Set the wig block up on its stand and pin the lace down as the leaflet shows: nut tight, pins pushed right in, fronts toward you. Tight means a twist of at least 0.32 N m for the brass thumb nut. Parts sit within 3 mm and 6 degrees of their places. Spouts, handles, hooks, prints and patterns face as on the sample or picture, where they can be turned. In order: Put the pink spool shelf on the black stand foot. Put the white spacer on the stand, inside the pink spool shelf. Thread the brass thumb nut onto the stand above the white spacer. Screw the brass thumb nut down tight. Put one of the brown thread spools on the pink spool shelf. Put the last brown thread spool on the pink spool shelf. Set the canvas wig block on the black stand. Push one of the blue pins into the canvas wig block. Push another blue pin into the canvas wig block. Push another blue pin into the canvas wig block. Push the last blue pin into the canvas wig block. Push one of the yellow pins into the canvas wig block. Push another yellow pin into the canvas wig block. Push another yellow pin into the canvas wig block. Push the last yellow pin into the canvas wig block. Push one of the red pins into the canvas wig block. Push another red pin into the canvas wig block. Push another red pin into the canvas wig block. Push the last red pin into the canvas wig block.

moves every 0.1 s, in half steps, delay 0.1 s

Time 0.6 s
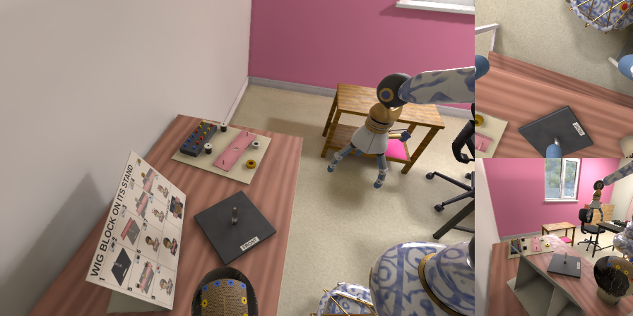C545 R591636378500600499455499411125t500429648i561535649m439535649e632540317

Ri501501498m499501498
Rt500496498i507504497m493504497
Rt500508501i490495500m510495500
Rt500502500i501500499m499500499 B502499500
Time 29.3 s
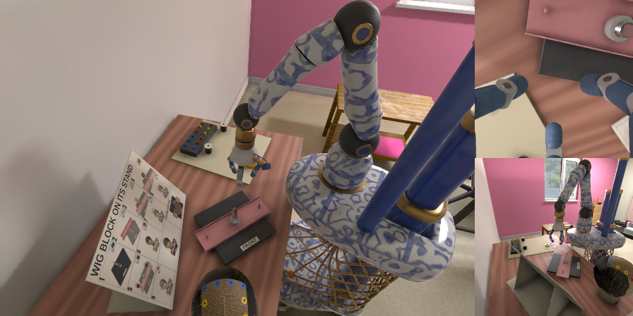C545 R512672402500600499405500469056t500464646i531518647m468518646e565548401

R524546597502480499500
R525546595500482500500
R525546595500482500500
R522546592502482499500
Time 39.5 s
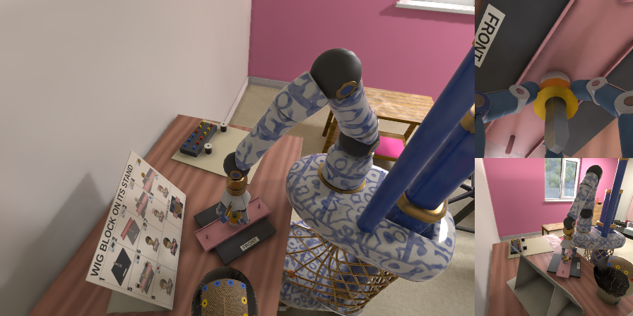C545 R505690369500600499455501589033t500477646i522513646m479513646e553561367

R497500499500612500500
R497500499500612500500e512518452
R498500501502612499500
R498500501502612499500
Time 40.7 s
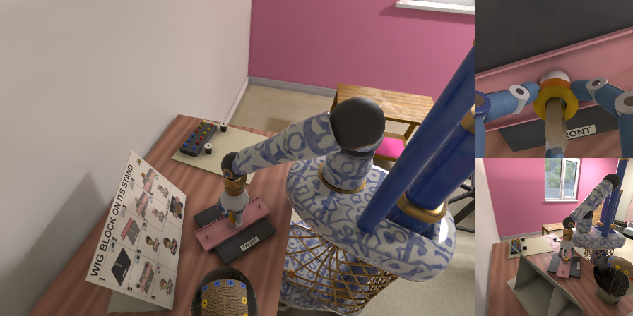C545 R504690369501600499596499473033t500477646i522513646m479513646e558572345

hold
Rt501520491i471484482m526485485
Rt500507497i489494495m510495496
Rt500499500i501500500m500501500
Rt500499500i501500500m499501500
Rt500498500i501500500m499501500
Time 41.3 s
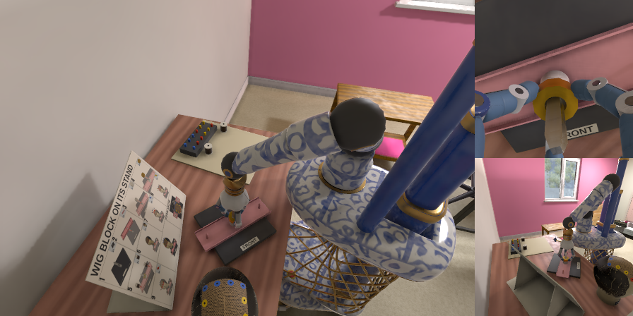C545 R504690369501600499596499473036t500475646i523513646m477513646e558572345

R500500500t500498500i501501500m499501500
Rt500494500i505503500m496502500
R500500500500496500500t500492500i507504500m493504500
R500500500500478500500m494503500
R500500500500454500500i503502500m497502500
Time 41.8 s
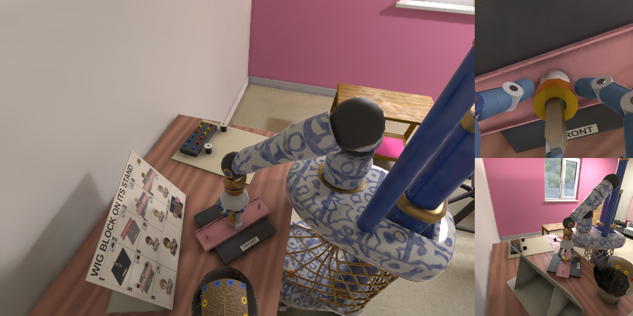C545 R504690369501600499597499476050t500468646i529517647m472517646e558572346

R500500500500424500500i501500500e497486518
R500498500500402500500
R501498502500394500500t500499501
R501500502500392500500
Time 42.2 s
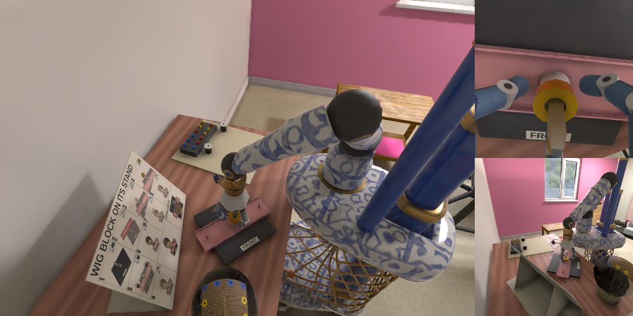C545 R504690369501600500596499527054t500466646i531518647m470518646e557569350

R502500499500392500500
R502498499500392500500
R500498500500394500500
R500500500498394501500
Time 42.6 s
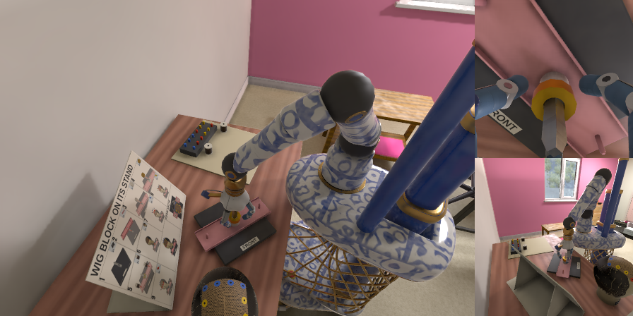C545 R504690369500600500546500589055t500465647i531517647m470518646e555565358

R500500500498390501500
R501498502500390500500e490490530
R501498502500392500500
R500500500500394500500
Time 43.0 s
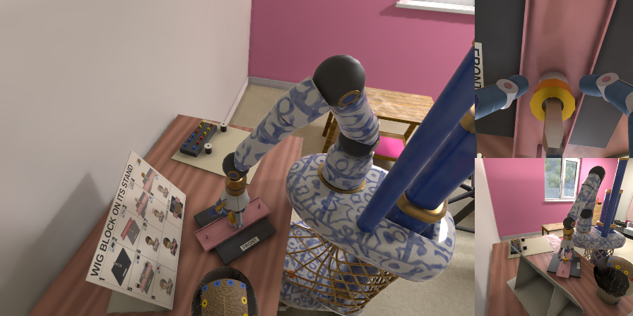C545 R504690369500600500456500590055t500465647i531517647m470518646e552561368

R498500501500394500500
R500500500500392500500
R500498500500392500500
R500498500499392498500
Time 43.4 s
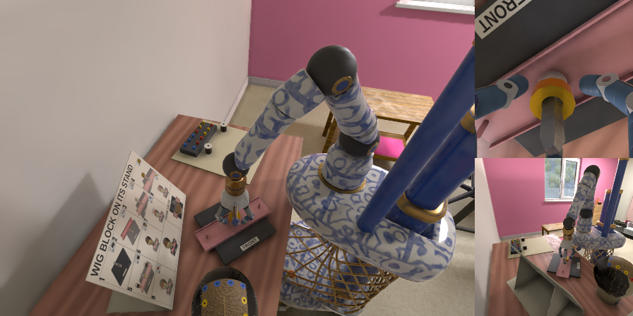C545 R504690369500600500408500540055t500465647i531517647m470518646e550560374

R500500500499392498500
R500500500500392500500
R500500500500392500500
R502500499500392500500
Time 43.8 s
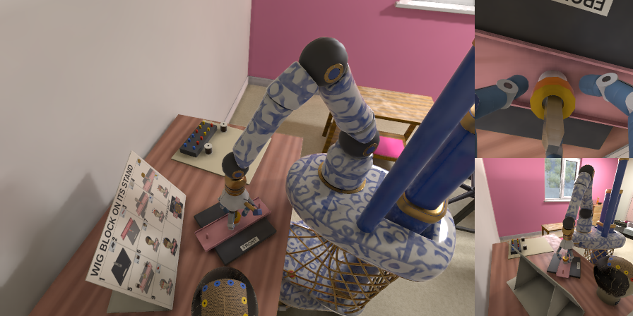C545 R504690369500600499409500459055t500465647i531517647m470518646e548559381

R502500499500394500500e493502525
R500500500500392500500
R500500500500392500500
R501500502500392500500
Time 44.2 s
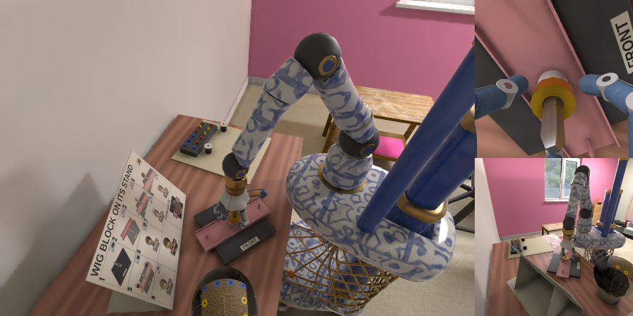C545 R504690369500600499468500405055t500465647i531517647m470518646e546560388

R502500499500392500500
R500498500500392500500
R500498500500392500500
R500500500500392500500e490506528
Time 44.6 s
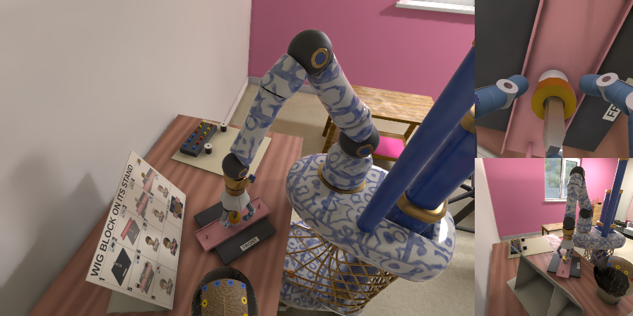C545 R504690369501600500556499417055t500465647i531517647m470518646e543561397

R502500499500392500500
R502500499500390500500
R501500502500392500500
R500500500500392500500
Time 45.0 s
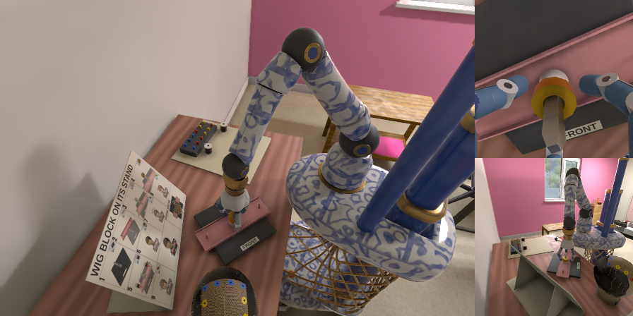C545 R504690369501600500597499475055t500465647i531517647m470518646e541562402

R500500500500392500500
R501500502500400500500
R500500500500438500500
R502500499500478500500
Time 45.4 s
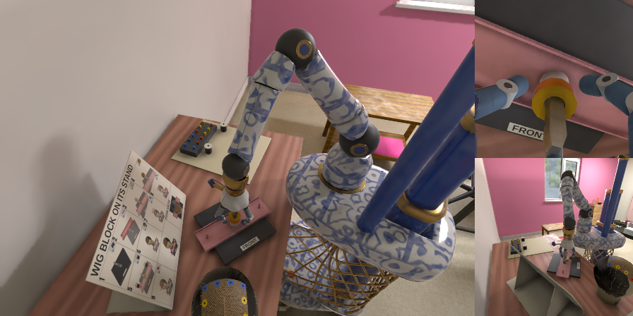C545 R504690369501600501585499552055t500465647i531517647m470518646e539566410

hold
hold
Rt500504500i497499500m502499500
Rt500509500i492496500m506496500
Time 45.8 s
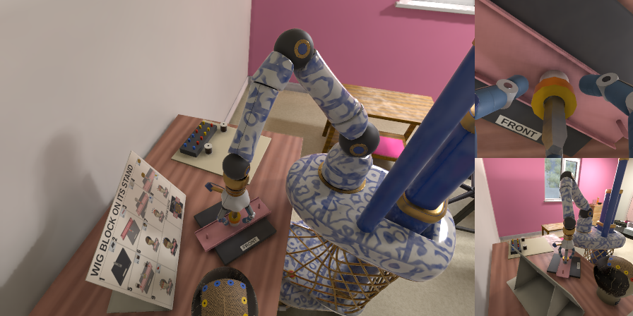C545 R505690369500600501580499560054t500465647i530517647m470518646e539566411

Rt500513500i489494500m510494500
Rt500511500i490494500m510494500
Rt500503500i495497500m504497500
Rt500507497i493495497m506496498
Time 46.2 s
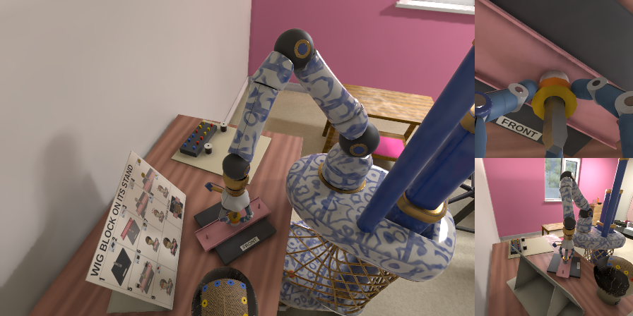C545 R505690369500600501580499560037t500474648i523514648m477514647e539566411

Rt500518491i479488488m519488489
Rt500527486i469482480m530483481
R500500500500504500500t500527486i469481479m530482480
R500498500500522500500t500529484i467480476m532481478e505494488
R500498500500544500500t500530483i466479475m533480477
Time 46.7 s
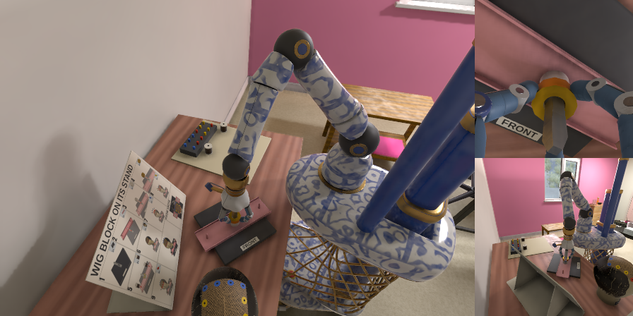C545 R504690369501600500582499557034t500476647i521513646m478513646e539566410

R500498500500574500500
R500498500500596500500
R500498500500608500500
R501498502500608500500
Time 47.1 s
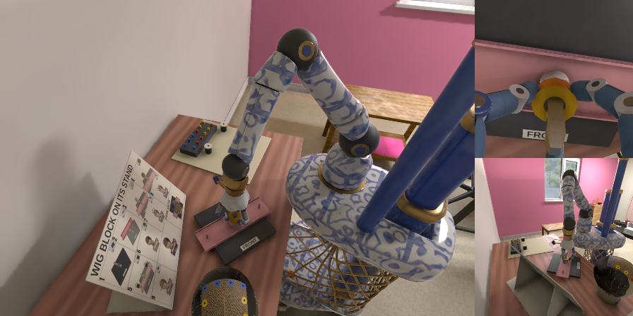C545 R504690369501600500599499511033t500476646i521513646m479514646e540564405

R501498502500608500500
R502498499500610500500
R502498499500608500500e513490460
R502498499500608500500
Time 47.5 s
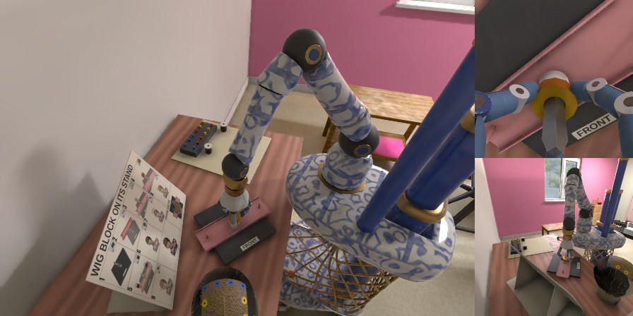C545 R504691369501600500568499427033t500476646i521513646m479514646e543561396

R502498499500608500500
R502498499500610500500
R502498499500608500500t500529484i467478475m532479476
R502498499500608500500
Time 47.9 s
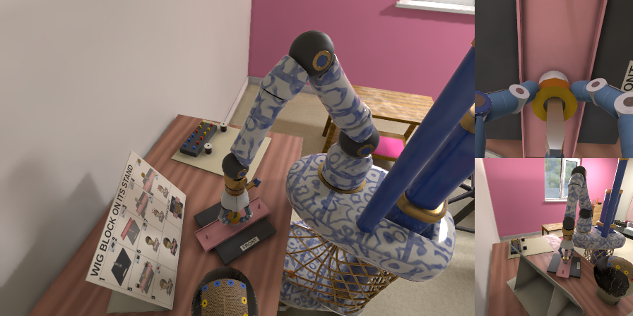C545 R504691369501600499503499400033t500476646i521513646m479514646e545560391

R500498500500606500500
R500498500500608500500
R500498500500608500500
R502498499500610500500
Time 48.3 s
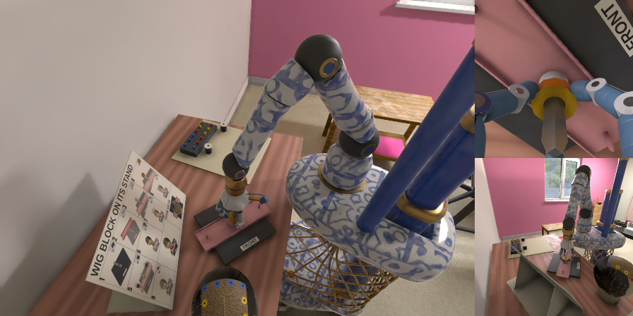C545 R504691369500600499422500437033t500476646i521513646m479513646e547560382

R502498499500610500500
R500498500500608500500
R500498500500608500500e513502460
R500498500500608500500
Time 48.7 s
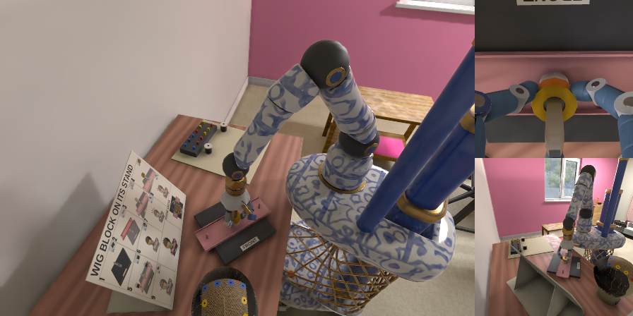C545 R504691369501600499401501515033t500476646i521513646m479513646e549560375

R500498500501610502500
R500498500501608502500
R500498500500608500500
R500498500500610500500
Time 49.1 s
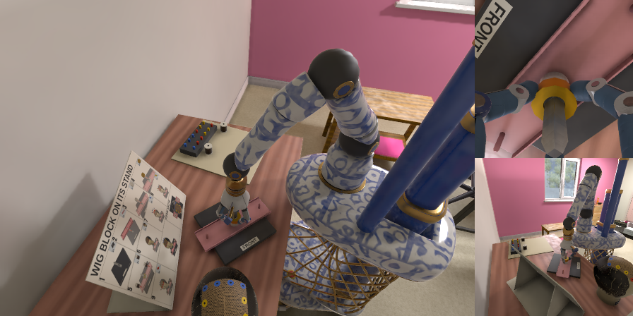C545 R505691369500600499435500576033t500476646i521513646m479513646e551561369

R500498500500610500500
R500498500502608499500
R500498500502606499500
R500498500500610500500
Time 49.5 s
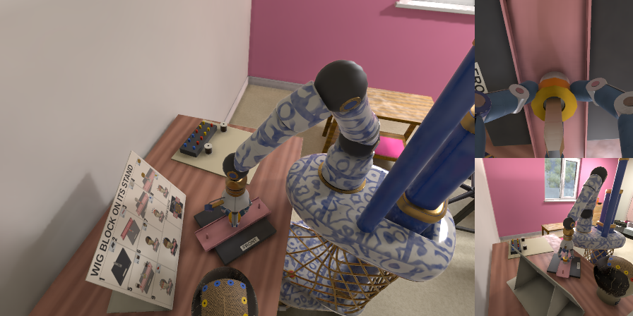C545 R504691369500600500522500597033t500476646i521513646m479513646e554564360

R500498500500608500500
R500498500502608499500e516522455
R500498500502610499500
R501498502500608500500i467477475m532478477
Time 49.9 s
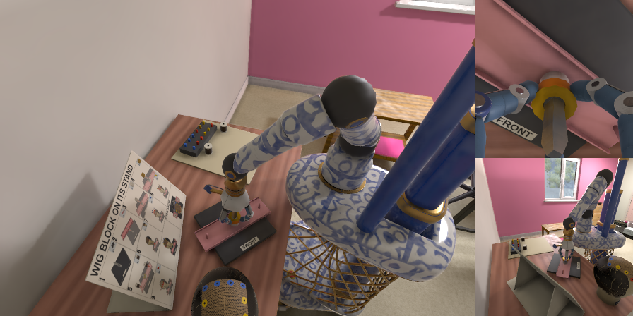C545 R504691369501600500587499549033t500476646i521513646m479513646e556569351

R501498502500606500500
R501498502500602500500
R500498500500564500500
hold
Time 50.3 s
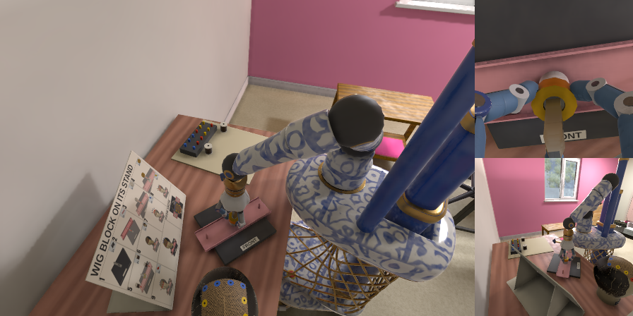C545 R504691369500600499598499483033t500476646i521513646m478513646e558572346

hold
hold
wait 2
R503496501
hold
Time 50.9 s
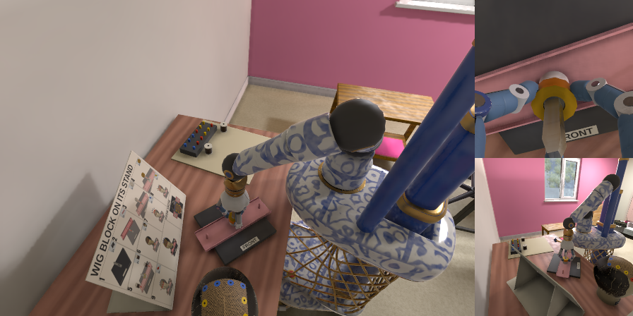C545 R504691369500600499596499473033t500476646i521513646m478513646e558573345

hold
R501496502500502500500t500516493i482487490m518488490
Rt500501500i499500500m501500500
Rt500499500i501500500m499500500
Rt500499500i501501500m499501500
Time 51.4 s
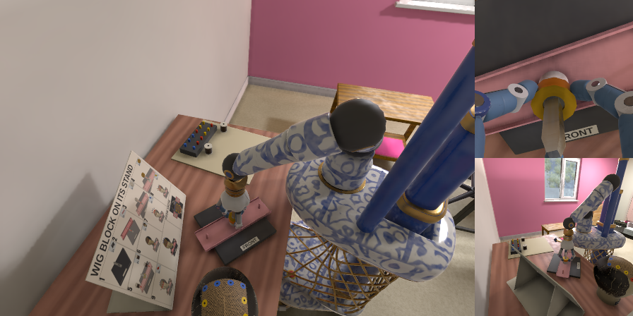C545 R504691369500600499596500472036t500474647i522513647m477514646e558573345

Rt500499499i501500499m499500499
Rt500498499i502501499m499501499
Rt500491500i507504500m493504500
R500498500500496500500m492504500
R500498500500476500500t500494500m495503500
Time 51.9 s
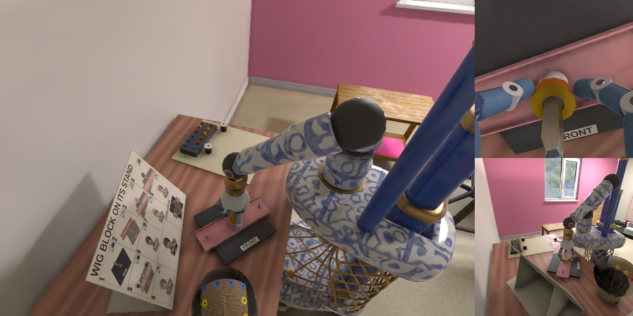C545 R504691369500600499596499473047t500468647i527516646m473516646e558572345

R500500500500452500500t500499500m498501500e498494507
R502500499500424500500i501500500
R502500499500402500500
R500500500500394500500
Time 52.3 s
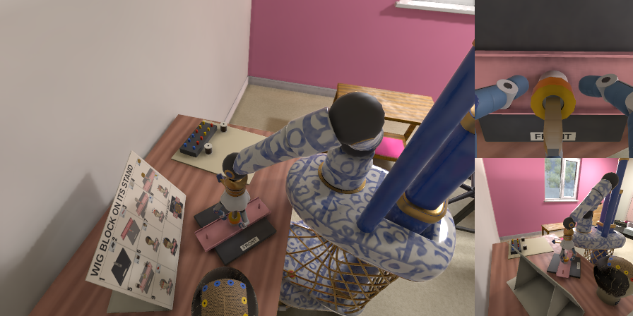C545 R505691369500600500599500517054t500465647i530518646m469518646e558571348

R498498501500392500500
R500498500500390500500
R500498500500390500500
R501500502500392500500
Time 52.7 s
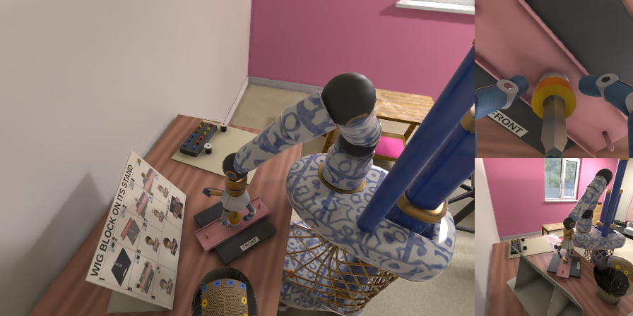C545 R505691369500600500554500584054t500465647i530517646m469518646e555566356

R501500502500394500500
R500498500500394500500e491488532
R500498500500394500500
R500500500500392500500
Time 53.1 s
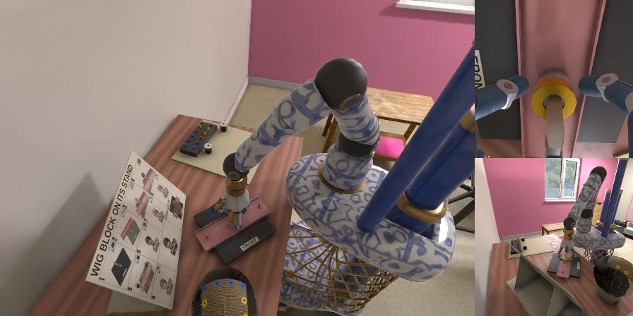C545 R504691369500600500477500597054t500465647i530517646m469518646e553563364

R500500500499390498500
R500498500499392498500
R500498500500392500500
R500500500498392501500
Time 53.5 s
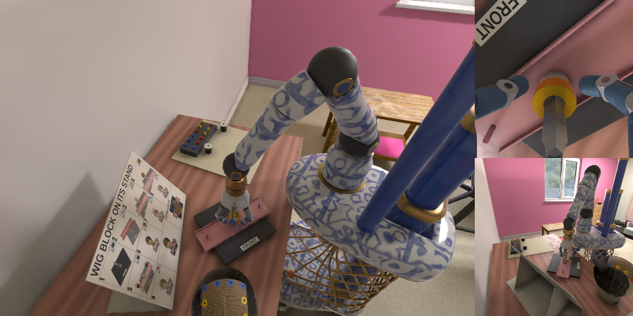C545 R505691369500600500408500539054t500465647i530517646m469518646e550560373

R500500500499392498500e490498530
R501498502499394498500
R500498500500394500500
R500500500500392500500
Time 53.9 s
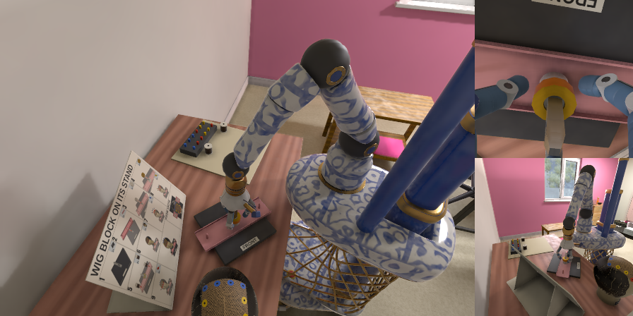C545 R505690369501600499405500469054t500465647i530517646m469518646e549560379

R500500500500392500500
R500500500500392500500
R500500500500394500500
R500500500500394500500
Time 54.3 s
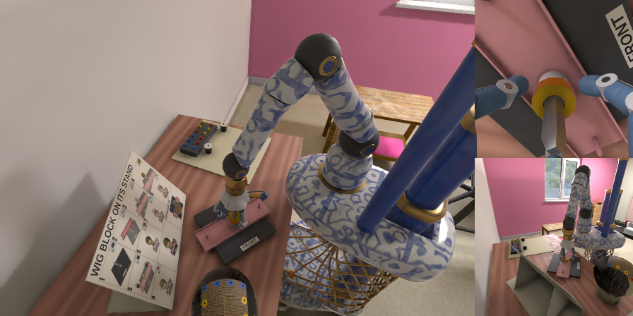C545 R505690369500600500458500409054t500465647i530517646m469518646e546560386

R500500500500392500500e489502526
R500500500500392500500
R500500500500394500500
R501498502500394500500
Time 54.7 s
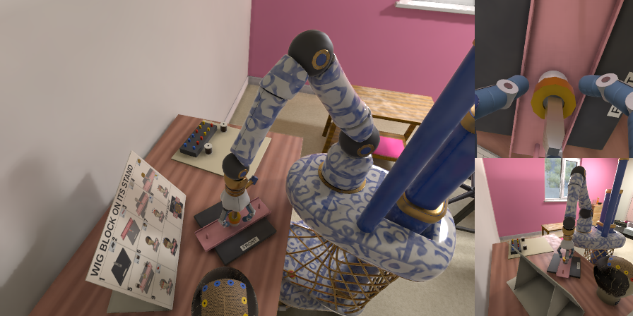C545 R504691369501600500538500408054t500465647i530517646m469518646e544560392

R502498499500392500500
R502500499500390500500
R500500500500392500500e490510530
R501500502500392500500
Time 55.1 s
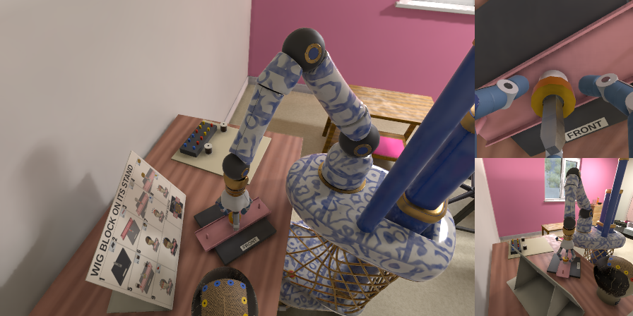C545 R505690369501600500594499465054t500465647i530517646m469518646e542562400

R500500500500392500500
R500500500500394500500
R500500500500402500500
R501500502500436500500
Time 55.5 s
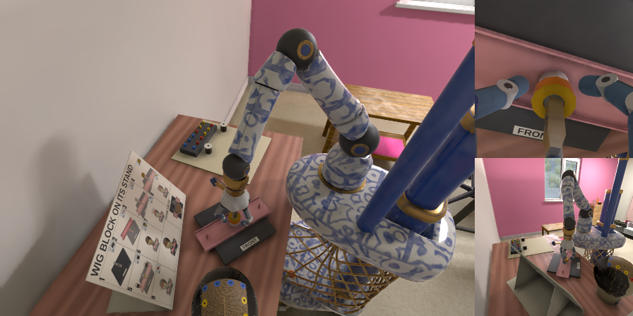C545 R504690369500600501586499552054t500465647i530517646m469518646e539565409

hold
hold
hold
R500498500
R500498500500500500500t500503500i498499500m501499501
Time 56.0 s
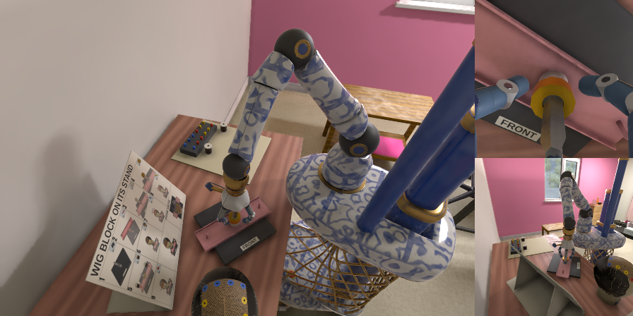C545 R505690370500600500580499560054t500465647i530517646m469518646e539566410

Rt500509500i493496500m506496501
Rt500512500i490494500m510494500
Rt500511500i490494500m511494500
Rt500501500i496498500m505497500
Rt500503499m501499499
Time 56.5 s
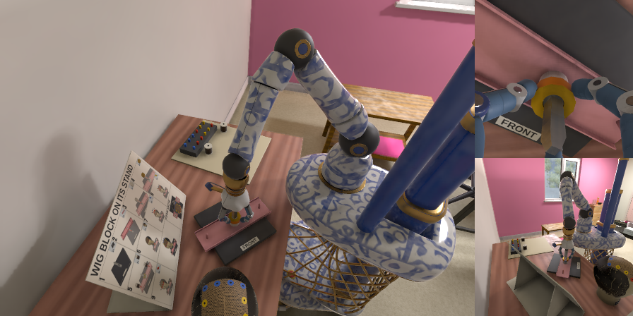C545 R504690370500600500580499560037t500474648i523514647m477514647e539566410

Rt500514494i485491492m514492493
Rt500524488i473484483m526485484
R500500500500504500500t500531483i465479475m535480476
R502500499500522500500
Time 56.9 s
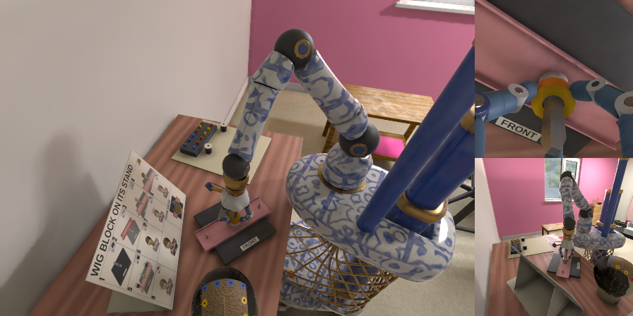C545 R504690370500600500581499559033t500476646i521513646m479513646e539566410

R502498499500546500500
R500498500500576500500m532479477
R500498500500598500500e512484463
R500498500500608500500
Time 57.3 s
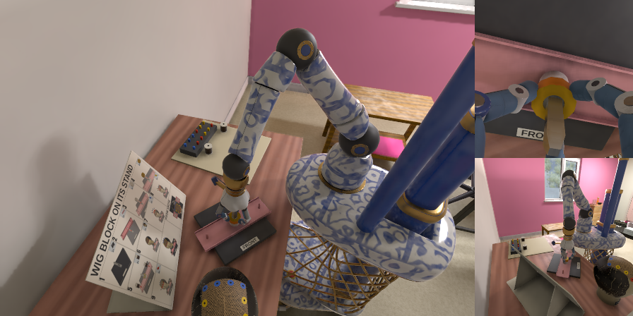C545 R504691369501600500600499510033t500476646i521513646m480514646e540564405

R500498500500612500500
R500498500500612500500
R500498500500610500500
R500498500500612500500m531478478
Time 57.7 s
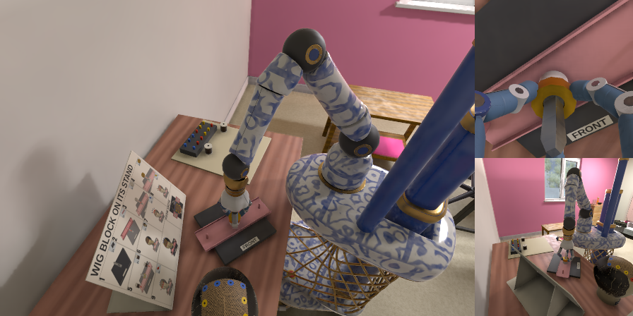C545 R504691369501600500580499441033t500476646i521513646m480514646e542562399

R500498500500612500500
R500498500500612500500
R500498500500610500500
R500498500500610500500e512496463
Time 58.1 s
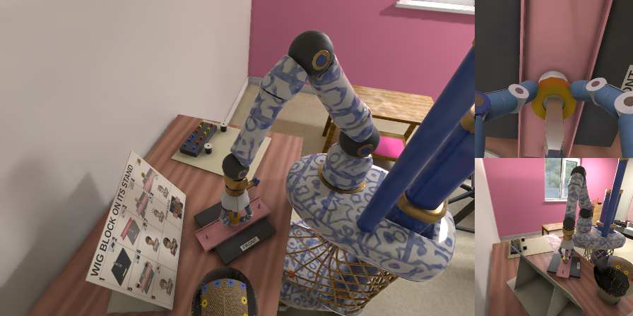C545 R504691369501600500508500400033t500476646i521513646m479513646e544560392

R500498500500610500500
R501498502500612500500
R501498502500610500500
R501498502500612500500
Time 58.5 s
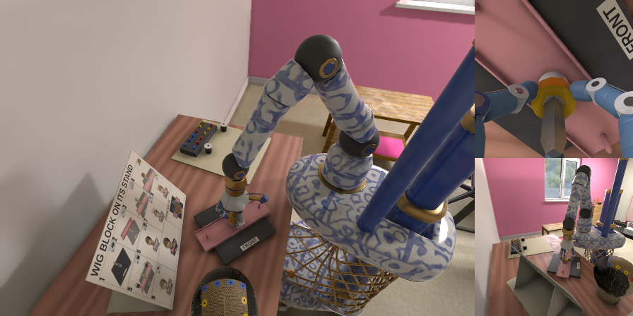C545 R504691369501600499431500427033t500476646i521513646m479513646e546560385

R501498502500612500500i466478476m531477477
R503498501500610500500
R503498501500610500500
R503498501500610500500
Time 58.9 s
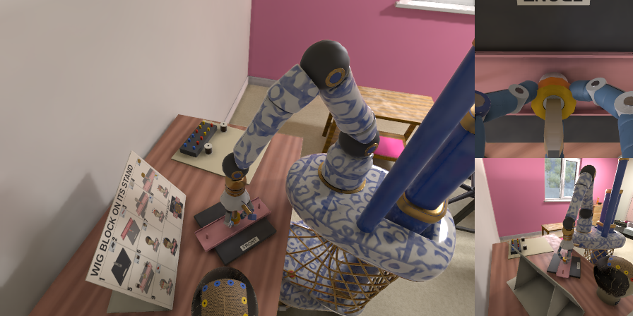C545 R504691369501600499400501504033t500476646i521513646m479513646e548560378

R503498501500610500500e515506460
R503498501500610500500
R502498499502608499500
R502498499502586499500
